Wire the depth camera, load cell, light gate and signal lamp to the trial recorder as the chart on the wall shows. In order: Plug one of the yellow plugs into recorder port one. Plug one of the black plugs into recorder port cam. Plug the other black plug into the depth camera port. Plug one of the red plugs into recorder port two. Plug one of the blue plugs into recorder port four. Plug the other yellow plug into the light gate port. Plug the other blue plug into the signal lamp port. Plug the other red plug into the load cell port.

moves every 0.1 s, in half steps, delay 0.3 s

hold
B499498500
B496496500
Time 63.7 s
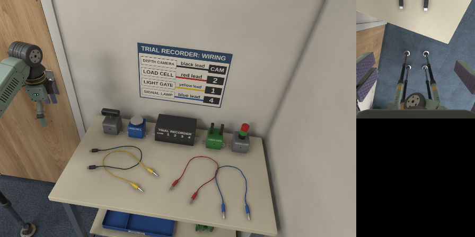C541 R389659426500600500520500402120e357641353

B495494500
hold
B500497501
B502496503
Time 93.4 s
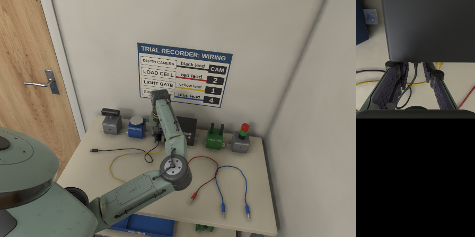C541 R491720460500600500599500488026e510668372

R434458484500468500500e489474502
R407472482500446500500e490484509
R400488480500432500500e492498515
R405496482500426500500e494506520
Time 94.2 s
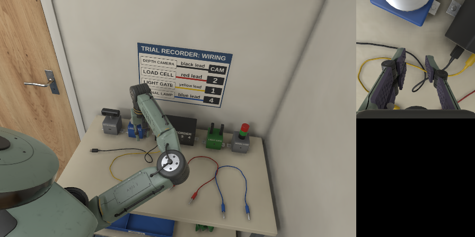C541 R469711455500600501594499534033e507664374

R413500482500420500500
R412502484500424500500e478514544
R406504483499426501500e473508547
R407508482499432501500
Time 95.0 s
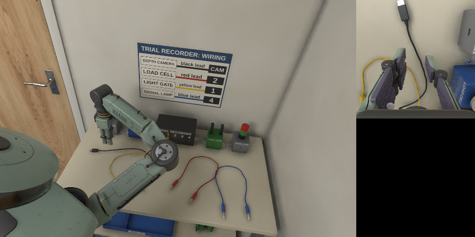C541 R432712448500600500512500599033e499669391

R496518498
hold
hold
R492510500
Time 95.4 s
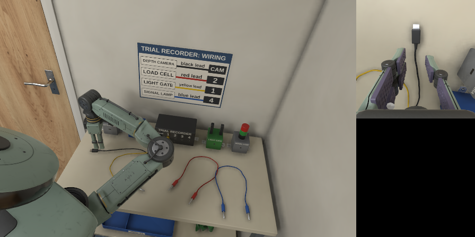C541 R423718446501600500493500600033e496672396

R482524501499500501500e495508510
R477536499e492510512
R480540499500500500492e494512511
R486536499e498512507
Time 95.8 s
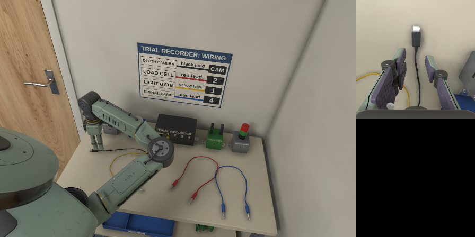C541 R422720446500600500493500600033e496673396

R493528501501500501500
R497514500
hold
hold
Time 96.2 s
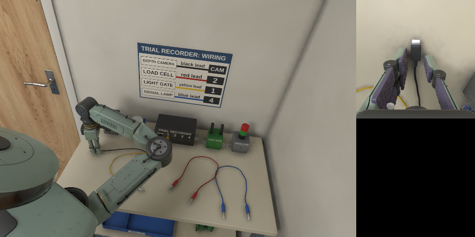C541 R418727446500600500493500600025e494675399

R500500500500500500475
hold
hold
hold
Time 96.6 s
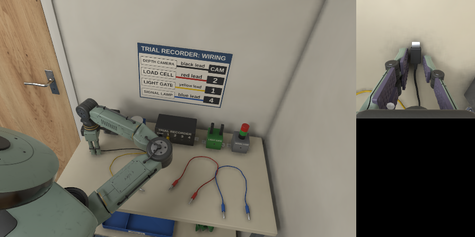C541 R418729446500600500493500600025e495676399

hold
hold
hold
hold
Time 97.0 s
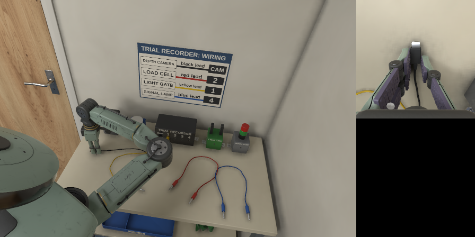C541 R418729446500600500493500600016e495676399

hold
hold
R500478500500506500500
R501456501500518500500
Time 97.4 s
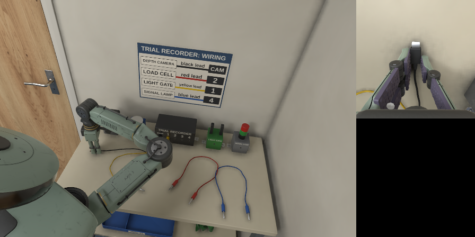C541 R418729446500600500493500600016e495676399

R503442503500542500500
R504444504499566499500e491450490
R507448507499580499500e489444485
R508454512500584500500e491448484
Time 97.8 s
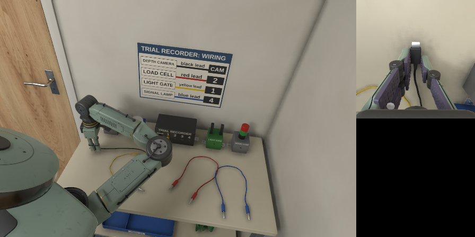C541 R418723446500600500502500600016e494674399

R513464518500582500500e492458486
R517472525500584500500e496484496
R521488532500584500500e500504503
R523500536500584500500e499500501
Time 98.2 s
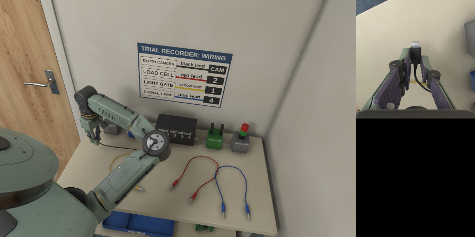C541 R419713448500600500555500583016e492664396

R523512536500582500500
R518520535500580500500e498516510
R514530533501572499500e501528516
R510536532500560500500e498520513
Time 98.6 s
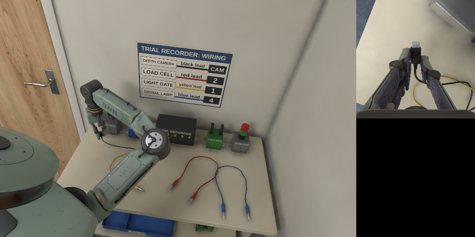C541 R424711455500600499592500538016e492662396

R505532526501536501500
R505528520503516500500
R502518511501504499500
hold
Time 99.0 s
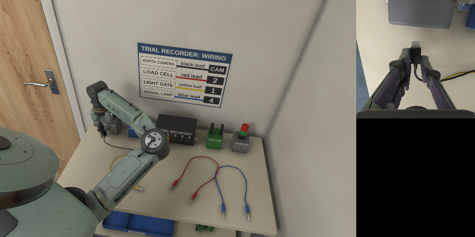C541 R427717461500600499600500492016e491665398

R500500500500500500500
R500500500
hold
R500500503
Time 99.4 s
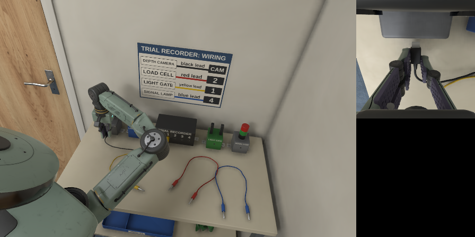C541 R427720463500600500599500488016e490667399

R500500506
R501500507
R500500508
R501500510
R501500510
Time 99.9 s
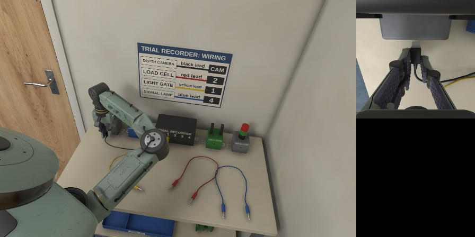C541 R427720464500600500599500488016e490667400

R501500510
R501500510
R501500510
R502500511
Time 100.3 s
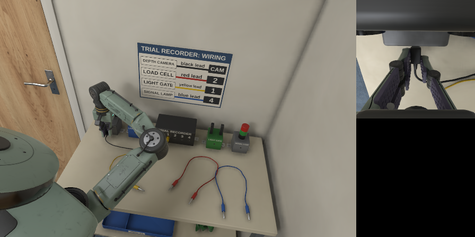C541 R427720466500600500599500488016e489667401

R502500514
R504500516
R502500517503502500500
R503500519
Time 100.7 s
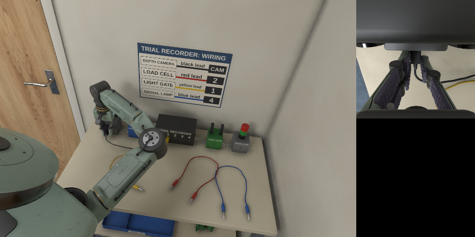C541 R427720467500600499599500488016e489668402

R502500509
R503500503
R500500500
R501500499
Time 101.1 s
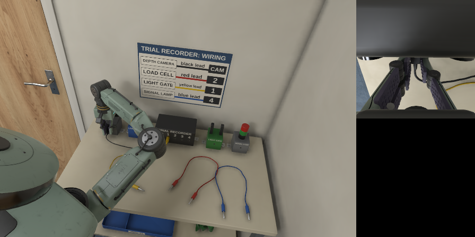C541 R427720469500600498599500487016e488668403

hold
hold
R501500499500500500510
hold
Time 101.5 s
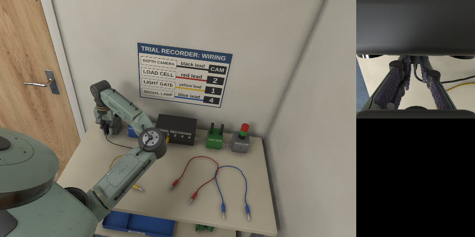C541 R427720469500600500599500487016e488668402

hold
hold
R501492499
R506472495
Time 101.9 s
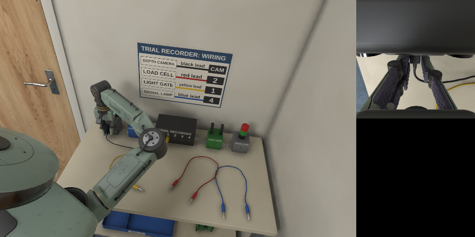C541 R428720468500600500599500488023e489668402

R523458484500494500507e512476478
R554458464500474500500e536482456
R579470450500454500500e556498437
R590486442500440500500e565516429
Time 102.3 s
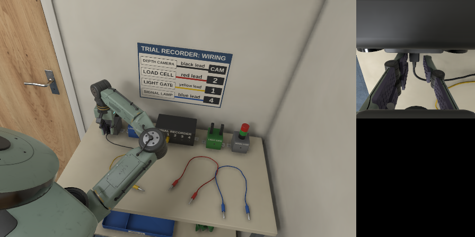C541 R428718468500600500599500488026e489667401

R586496443499434499500e560526432
R584500444499428499500e555532433
R582500447499426499500e549532436
R577502451499426499500e540508428
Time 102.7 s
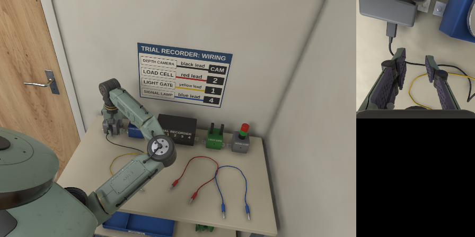C541 R442711459500600501599500515033e499666390

R576502452499426499500e534500425
R571500453499426499500e526490425
R570500455497426500500e524498429
R573500452499424499500e521502429
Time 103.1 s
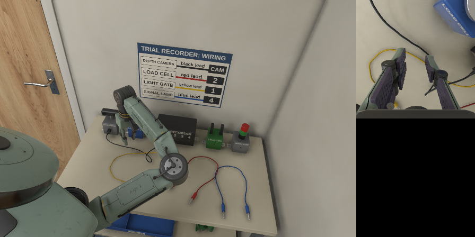C541 R459711448500600501578500562033e509671375

R570500455500426500500e517502430
R570500455500426500500e513498428
R573500452499424499500e509494427
R573500452499424499500e506496429
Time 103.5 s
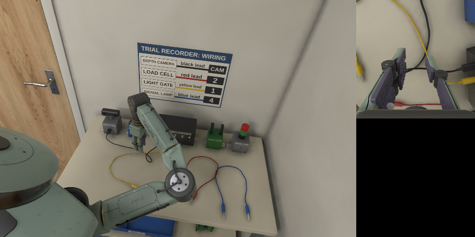C541 R474711438500600500536500593033e514671360

R576500449499424499500e503496427
R576500449500428500500e500498429
R582502447500428500500e497496426
R586504446500432500500e499510433
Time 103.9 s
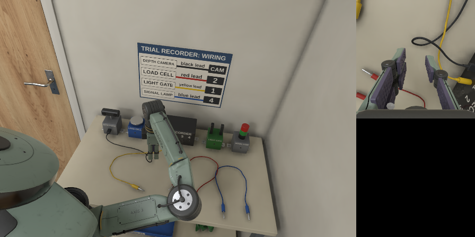C541 R488711428500600500483500599033e516670344

R582510447499440499500e494504437
R573520452499450499500e492504444
R554528464499464499500e496510460
R531532480500480500500e501520477
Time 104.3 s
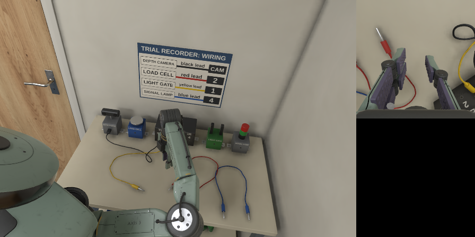C541 R505711417500600501438499578033e516671330

R510528493
R501516499
hold
R500500500
